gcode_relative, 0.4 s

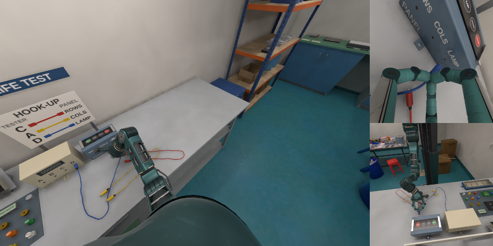R 419 468 51, 41 57 -71, 91 -22 35, 2, tips 0 -11 136, 6 3 133, -9 5 136. Base. Camera 108 15 682, 66 12 -74, 18 -98 0

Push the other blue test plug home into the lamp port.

G91 G1 X3.1 Y4.2 Z-1.4 A0.4 B-0.4 C0.1 S0.0
